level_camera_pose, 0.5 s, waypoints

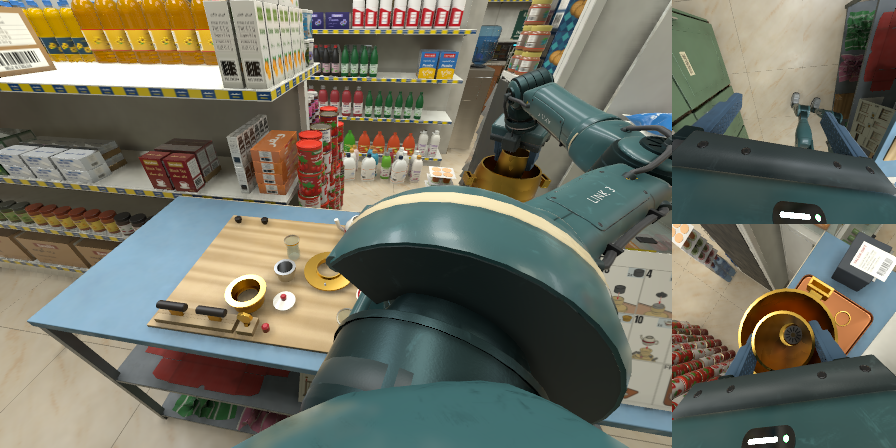R 470 282 633, 40 86 31, 61 0 -79, 68. L -545 250 -223, 0 100 0, 46 0 89, 110. Base. Head -63 38. Camera 1384, 0 62 79, 100 0 0
R617571408540586531561500421068 L364562194500600500546500589110 B500500500 E500500

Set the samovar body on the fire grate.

R619572408541586530559500419058 L363563194500600500545500589110 E501500
